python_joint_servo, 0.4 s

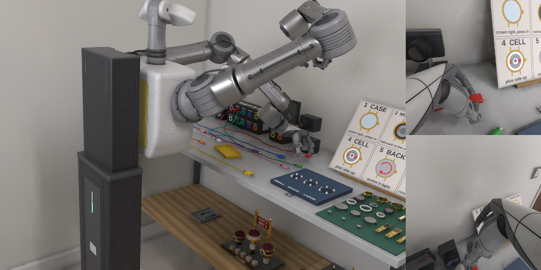R joints 120 73 -90 106 -102 73 -62, 644 -178 396, 41 42 -81, 71 -70 0, 22, tips 15 24 122, 17 77 124, 7 47 80, -11 44 71. L joints 107 15 -117 77 -133 22 -38, 672 -187 32, -1 -58 -81, -100 2 0, 6, tips 17 -35 122, 19 -67 124, 7 -47 70, -11 -45 63. Torso joints 635. Base. Camera -720 -1198 655, 60 73 -32, 78 -62 6
right.servo_j([2.091, 1.274, -1.574, 1.843, -1.773, 1.265, -1.084])
right.gripper.move(0.022)
right.move_thumb(0.015, 0.024, 0.122)
right.move_index(0.017, 0.077, 0.124)
right.move_middle(0.007, 0.047, 0.080)
right.move_ring(-0.011, 0.044, 0.071)
left.servo_j([1.860, 0.257, -2.037, 1.337, -2.327, 0.387, -0.657])
left.gripper.move(0.006)
left.move_thumb(0.017, -0.035, 0.122)
left.move_index(0.019, -0.067, 0.124)
left.move_middle(0.007, -0.047, 0.070)
left.move_ring(-0.011, -0.045, 0.063)
torso.move(0.635)
base.move(0.000, 0.000, 0.000)

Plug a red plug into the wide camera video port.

right.move_thumb(0.015, 0.023, 0.122)
right.move_middle(0.006, 0.047, 0.079)
left.servo_j([1.865, 0.277, -2.033, 1.362, -2.330, 0.398, -0.654])
left.gripper.move(0.000)
left.move_thumb(0.017, -0.039, 0.121)
left.move_index(0.020, -0.061, 0.122)
left.move_ring(-0.011, -0.046, 0.062)
